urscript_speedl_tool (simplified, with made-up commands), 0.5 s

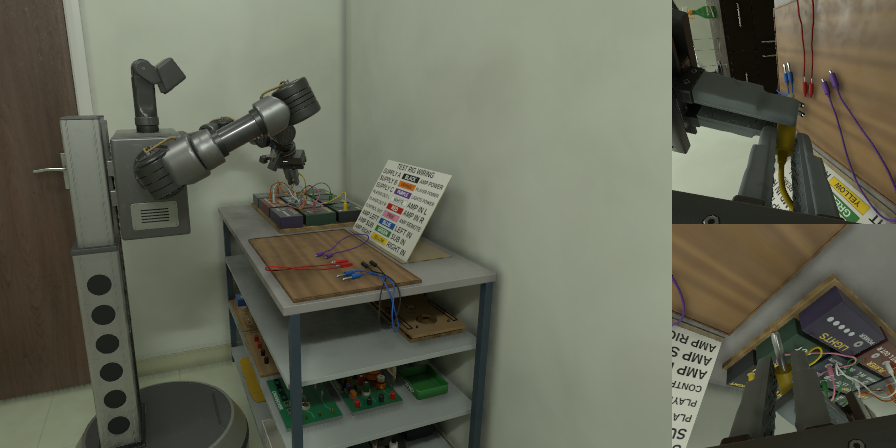R -146 279 1633, 13 85 52, -97 0 24, 13. L -142 271 1660, 31 43 -85, 12 87 49, 13. Base. Camera 501, 0 26 97, 100 0 0

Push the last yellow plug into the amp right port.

right: speedl(in_tool([-0.001, -0.001, 0.000, 0.00, 0.00, 0.00]), a=5)
right: rq_move(189)
left: speedl(in_tool([0.000, 0.000, 0.000, 0.00, 0.00, 0.00]), a=5)
left: rq_move(255)
set_base([0.000, 0.000, 0.000])
